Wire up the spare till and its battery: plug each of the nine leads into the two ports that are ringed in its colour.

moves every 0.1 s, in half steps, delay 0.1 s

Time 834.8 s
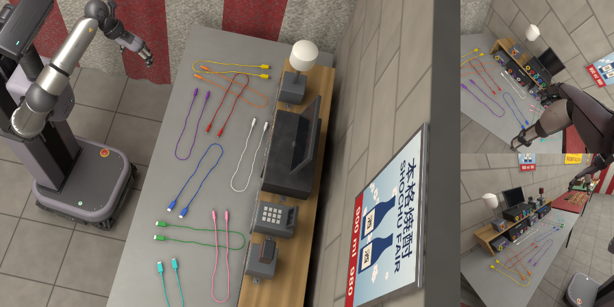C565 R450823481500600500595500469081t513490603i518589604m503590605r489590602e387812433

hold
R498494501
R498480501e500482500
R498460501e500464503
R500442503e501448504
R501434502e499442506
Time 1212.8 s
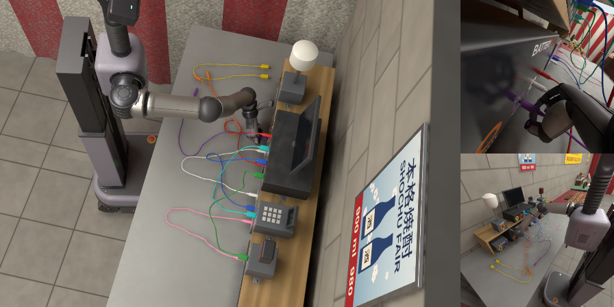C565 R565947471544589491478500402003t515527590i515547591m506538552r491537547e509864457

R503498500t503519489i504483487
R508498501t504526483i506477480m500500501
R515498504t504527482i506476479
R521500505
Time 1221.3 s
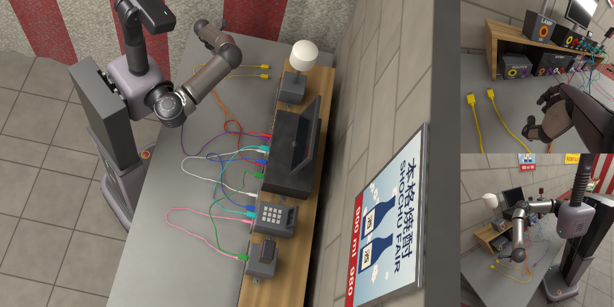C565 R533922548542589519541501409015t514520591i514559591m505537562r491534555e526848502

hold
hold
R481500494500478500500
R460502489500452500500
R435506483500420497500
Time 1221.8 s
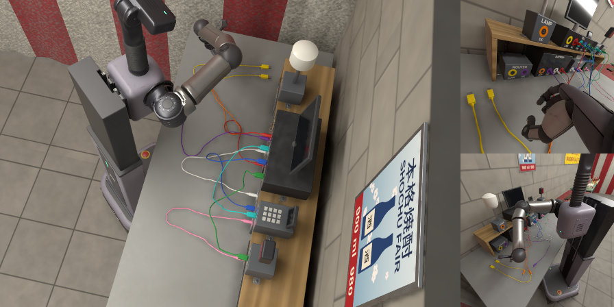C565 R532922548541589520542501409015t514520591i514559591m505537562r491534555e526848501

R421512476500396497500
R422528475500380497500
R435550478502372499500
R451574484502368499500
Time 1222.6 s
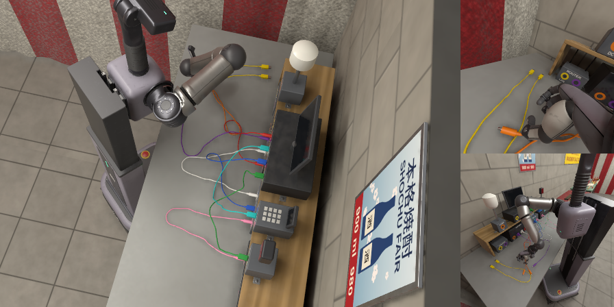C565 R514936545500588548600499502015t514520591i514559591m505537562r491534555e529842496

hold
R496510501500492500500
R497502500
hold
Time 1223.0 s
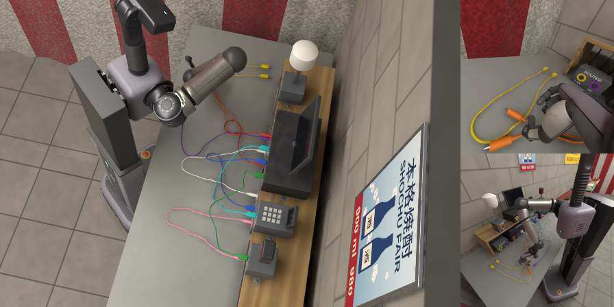C565 R512942544491587548598500519015t514520591i514559591m505537562r491534555e530845497

R500498500500500500500
R500502503
R496520518t500503499i500497499m500500499
R490544534500498500500t500502500i500498501m500500501
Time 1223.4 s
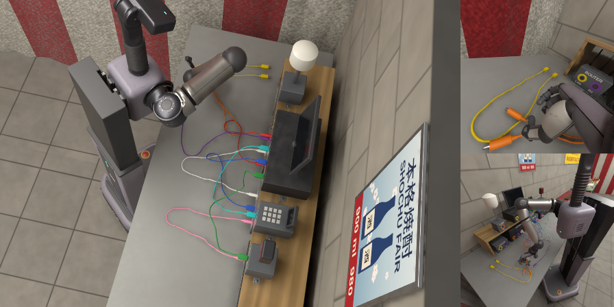C565 R512943545490587548598500520015t514520591i514558591m505537562r491534555e530846497

R487562544500496500500t500503499i500498500m500500499
R488568541t500501500m500500501
R494556522t500503499i501497499m500500499e494558512
R497538502t500499500i500500501m500500501e501542502
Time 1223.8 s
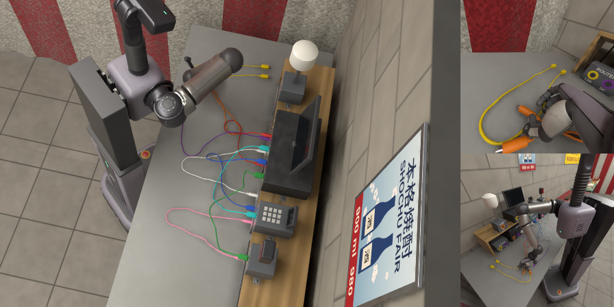C565 R510952550490588547598500521011t514523590i514557591m505537562r491534555e528853501

R500520493t500499500i500500501e505524496
Re502508499
R499506496t499499501
Rt499502501i500495500
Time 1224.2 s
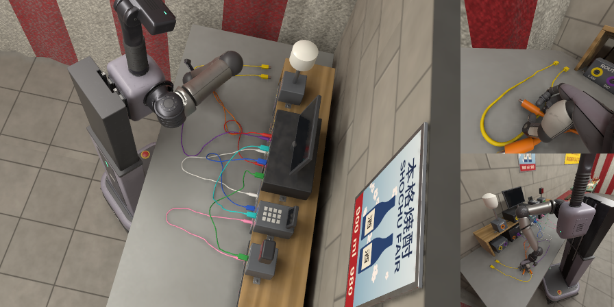C565 R511955550490587548598500522011t516523590i515556592m505536563r491534555e528857501

Rt499503501
Rt499504501i501495500
Ri501495500
Rt498498500i501495500
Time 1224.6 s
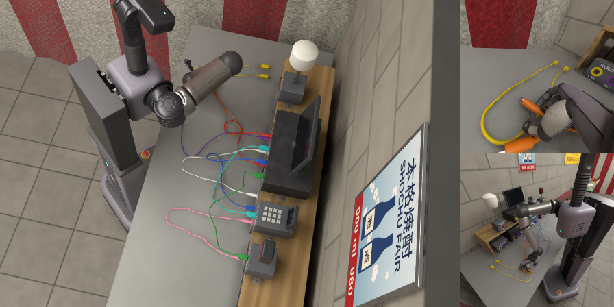C565 R510955550489587547598500522006t516525590i515551592m505536563r491534555e528857501

Ri500495500
Rt498501499i500498498m500500499
Rt499506499i501495497m500500498r500500498
Rt499511497i501493495m500500497
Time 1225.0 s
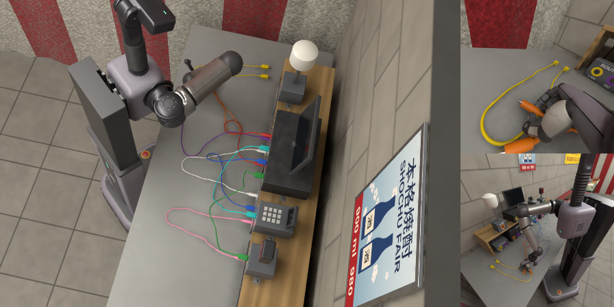C565 R510955550489587547598500522005t516524590i516547591m505537562r491534555e528857501

Ri501492496m500500497r500500498
Rt499510496m500500497r500500498
Rm500500497r500500498
Rr500500498
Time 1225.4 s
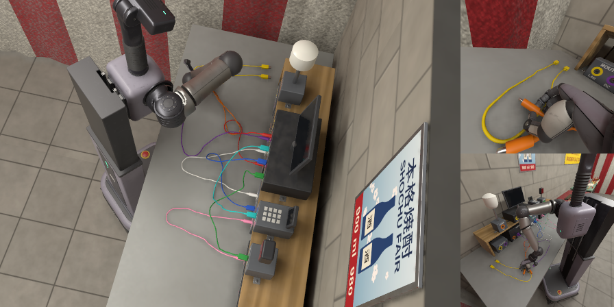C565 R510955550489587547598500522003t517526589i516546591m505537559r491534552e528857501

Rt499510497i502492496m500500497r500500498
Rr500500498
hold
Ri500491495m500500498r500501498
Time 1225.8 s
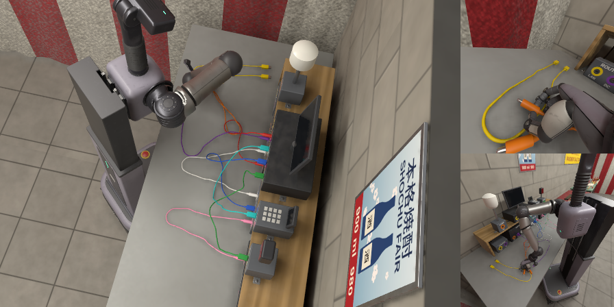C565 R510955550489587547598500522002t516527589i518546591m505537556r491534550e528858501

hold
R503500500t500512495i499490494m500501498r500501498
R503482500t500516493i498487492
R504462499500502500500i499486491r500501499
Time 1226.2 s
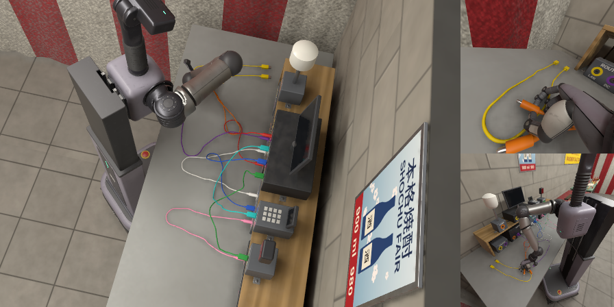C565 R510955550489587547598500522002t516527589i517546591m505537554r491535548e528857501

R510440493500512500500t501516492i502486491r500501499
R519430481500526500500t501511495i501489493m500500499
R538438465497554500500t501507497i500493496
R558450448496580501500
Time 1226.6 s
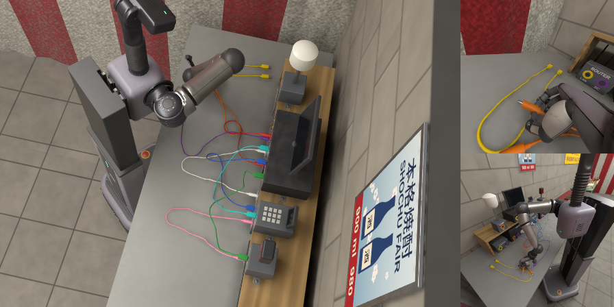C565 R512947548493587548599500514002t514528590i517547591m505538553r491536547e529852500

R573462437496600501500
R579466432496610501500t501509496i502491495
R581470431496612501500t501511495i502489494
R580472429494614502500t502512495i503488493
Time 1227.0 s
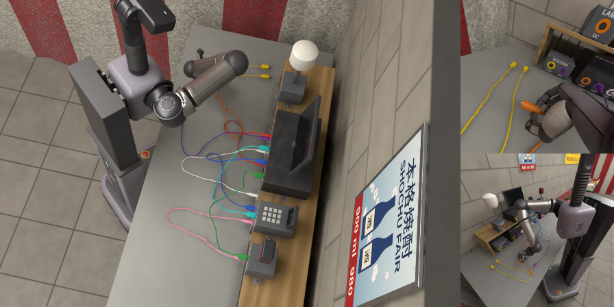C565 R524941539516588544593501463002t514528590i516547592m505538552r491536547e532849496

R577480426494614502500t502513494i502487492
R577486422495614504500i501488493
R574496419495614504500t502511495i502489494
R572502415498614504500t501507497i501493496
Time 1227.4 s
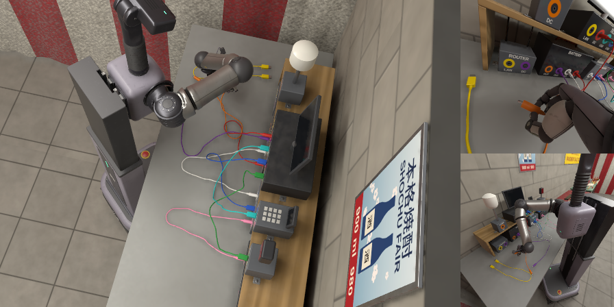C565 R539938525538590522548501412002t514528590i516547592m505538552r491536547e537851488

R572506413498614504500
R571510411498612504500
R568516403498598504500
R561524396500580503500t501508497i502491495
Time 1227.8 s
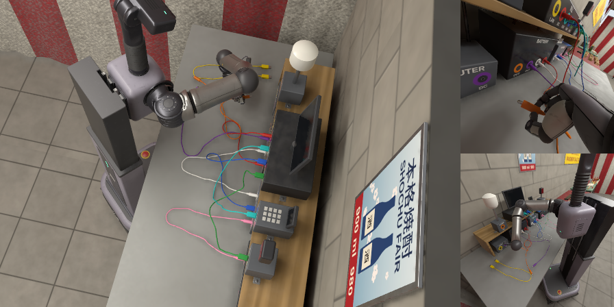C565 R549939512542591499497500400002t514528590i515547592m505538552r491536547e541854482

R548532396498552501500t501510496i502490494e527524426
R535536402500530500500t501509497i502491495e523520426
R524534414t501507497i501492496
R517530428
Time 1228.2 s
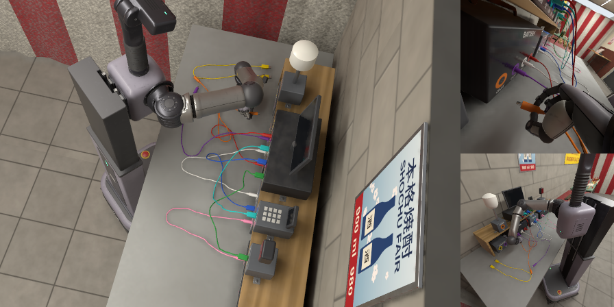C565 R556944496538591487468500405002t514528590i518547592m505538552r491536547e545858470

R509520451
hold
hold
hold
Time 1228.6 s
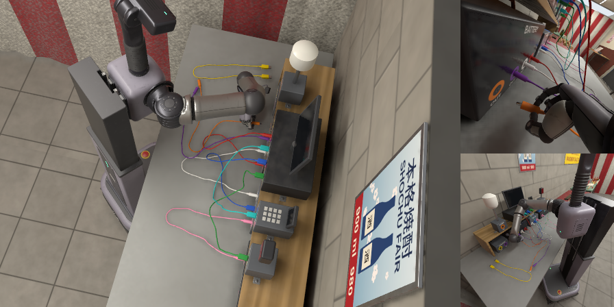C565 R558947488538591487467500406002t514527590i518547592m505538552r491536547e547859463

hold
hold
hold
R498496501
R500496503
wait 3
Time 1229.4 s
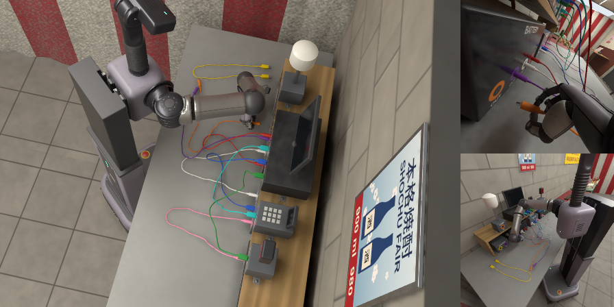C565 R558947488538591487467500406002t514527590i518547592m505538552r491536547e547859463

hold
R509498496499500498500t503511495i500489493m500500501
R521500492499500496500t503514493i501487491
R533500488501500494500i501486491
R535502487501500494500t503514493
R525500490
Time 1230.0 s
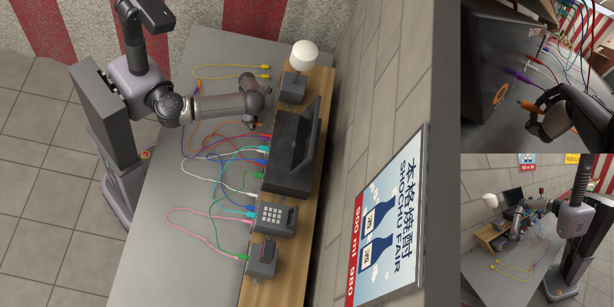C565 R562947487540591486467501406002t514528590i516546592m505538553r491536547e547859462

hold
R503498498
R500498500
hold
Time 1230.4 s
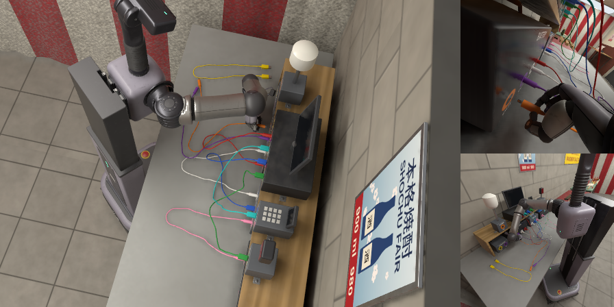C565 R564947486541590487467501406002t515528590i516546592m505538553r491536547e547859462

hold
R508496501499488496500
R517496503498478494500
R522494504499478496500
R521494505
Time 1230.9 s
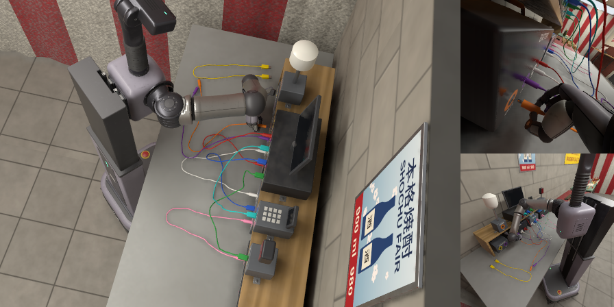C565 R566947486543590488471501404002t515528590i516546592m505538553r491536547e547858462

R515496504
R507498502499496498500
R504498502499498498500t502515492i503485490m500500499
Rt502518490i504483488
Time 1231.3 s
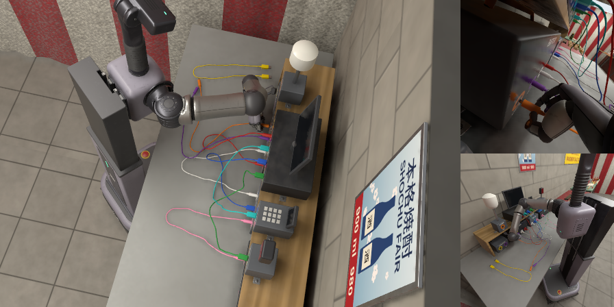C565 R568947486544589491477501403002t515528590i516547592m505538553r491536547e547858462

Rt502521488i504481485
Rt503523486i505479483
R504498502t504525483i506476479
R508498504t504526481i506475478
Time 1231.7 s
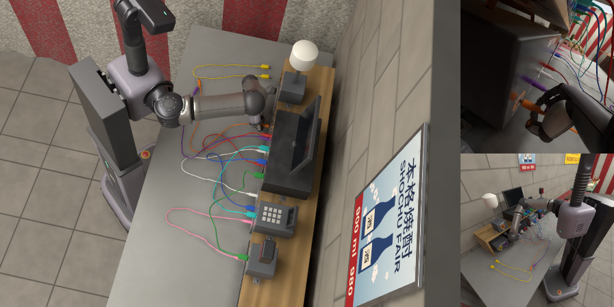C565 R568947486544589490478501403001t514529589i516547592m505538552r491536547e547858462

R515498507t505526481
R520496507m500500501
R523496508
R522496506
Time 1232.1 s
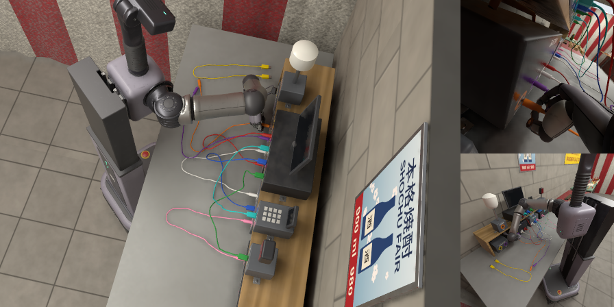C565 R569947487544589490478501403000t514531589i516546592m505538552r491536547e547858463

Rt505525482i507474476
hold
Ri508473474
hold
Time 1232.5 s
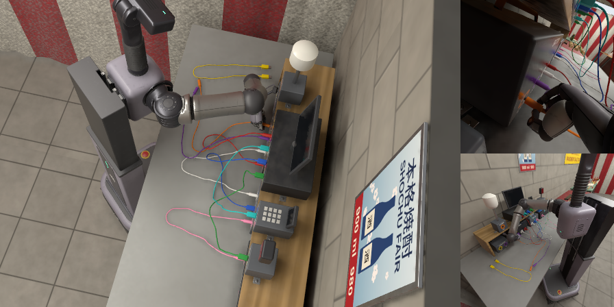C565 R570947488544589491478501402000t514533588i515547593m505539551r491536547e547859463

hold
R509494499
R504496499
R498496501
R494498502
hold
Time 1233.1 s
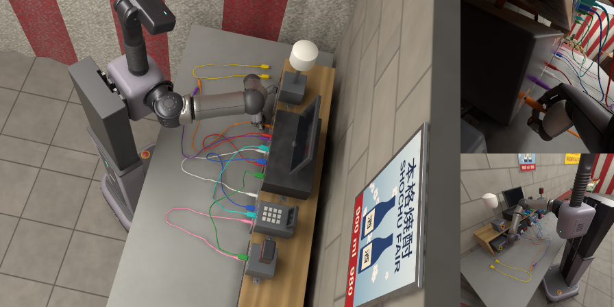C565 R570948488544589491478501402000t515534588i516544594m505539551r491536547e547859464

Rt505524482i508475472
R494490499
hold
hold
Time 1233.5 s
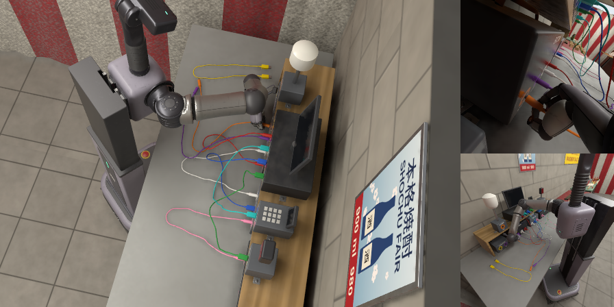C565 R570948488544590491478501402000t515534588i516543594m505539551r491536547e547859464

R497494500t504522485i507477476
R498498501t503520488i506479479m500499501
Rt502513493i504486486m500498503r500499502
Rt500499500i501502494m500498506r500498505
Rt499487501i498515498m500497509
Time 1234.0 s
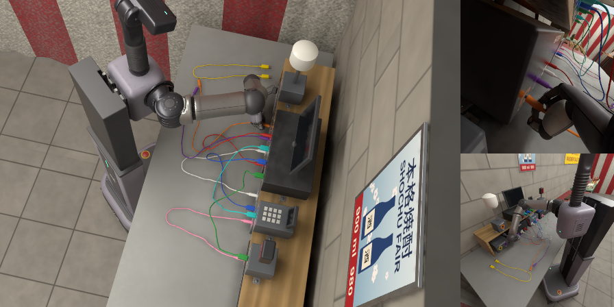C565 R570949488544589491478501402000t515534589i516544593m505538552r491535548e546859464

Rt499485501i498516497m500499508r500499505
Rt499485501i498513497m500500507r500499507
Rt500494500i499508498m500500505r500499504
Rt500499500i500501500m500500505r500500502
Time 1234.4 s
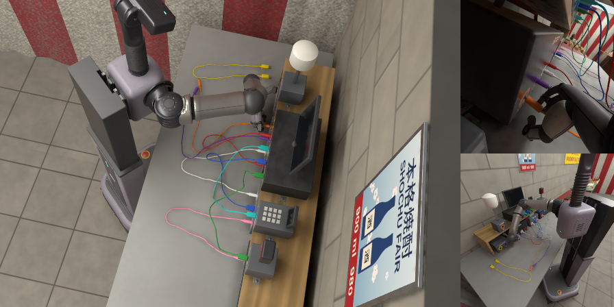C565 R570948488545589491478501403018t514518590i514561590m506537560r492533556e546859464

Ri500498501m499501506
Rt500501500
hold
hold
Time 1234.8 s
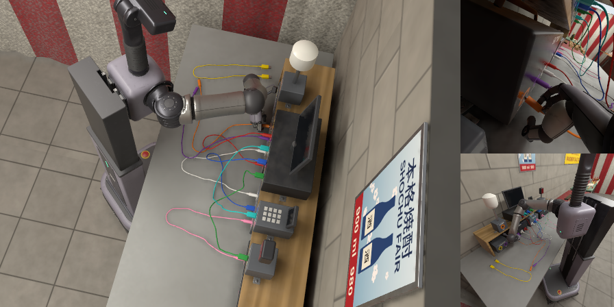C565 R570948488545589490478501403016t514520590i514559591m505537564r492534555e546859464

hold
R495494496499498496500m500500501
R491488491497496492500
R491488491m501500500
hold
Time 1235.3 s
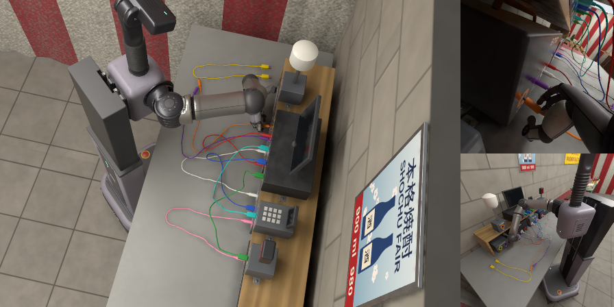C565 R569947487546588490479500402015t514520590i514559591m505537565r492534555e546859464

R494496499499498498500m500500498
Rm500500498
hold
Rm500500499
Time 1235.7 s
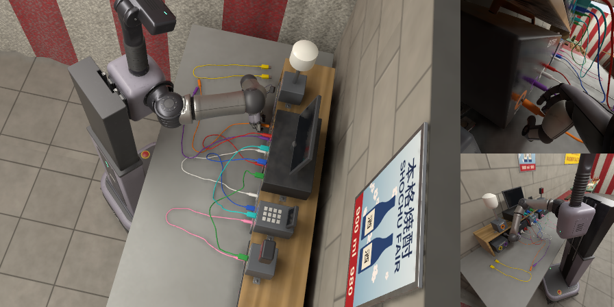C565 R569947487548587490480500402015t514520590i514559591m505537563r492534555e546858464

hold
R497500500
R499502498t501504500i501496500
R499504498t501505500i501495500
hold
Ri500495500
Ri500495500
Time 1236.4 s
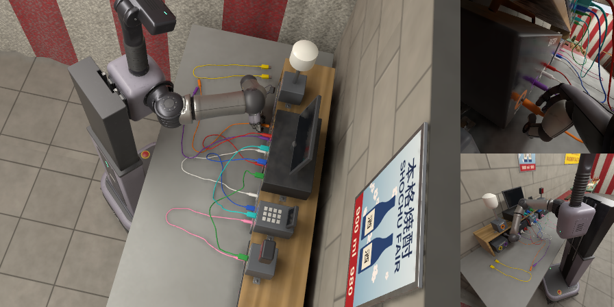C565 R569947487548587490480500402009t515524590i515555591m505537563r492534555e546858464

Rt500501500i500495500
Rt500502500i501495500
Rt500503500i501495500
Rt500503500i500501500
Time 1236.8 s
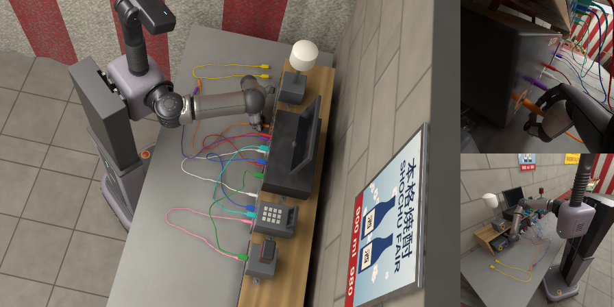C565 R569947487548587490480500402005t515526590i515550592m505537562r492534555e546858464

Rt500501499i500498498
Rt500504497i501494496m500500498r500500498
R498498501t501507496i502490495m500500497
Rt501508496r500500497
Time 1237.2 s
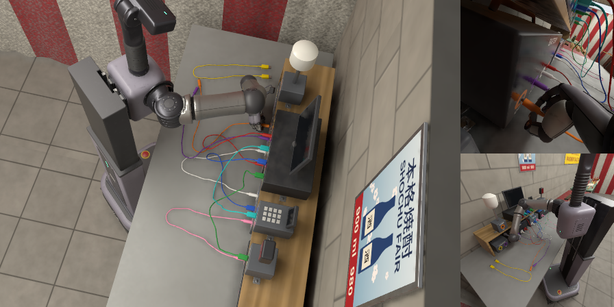C565 R569947487548587490480500402003t515527590i515548591m505537561r491534555e546858464

Rt501509497i502491496m500500497
Ri501491496r500500498
Rm500500497r500500498
Rr500500498
